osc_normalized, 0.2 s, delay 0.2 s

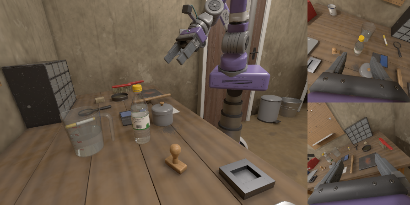R 411 -10 290, 59 77 -24, 72 -63 -28, 94. L 216 610 288, 43 61 -66, 82 -58 0, 70. Camera 30 1117 327, 45 -82 -35, -88 -46 -7

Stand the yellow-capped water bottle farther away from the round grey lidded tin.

[0.000, 0.000, 0.000, 0.000, 0.000, 0.000, -1.00, 0.052, 0.048, -0.019, -0.045, 0.028, 0.023, -0.49]
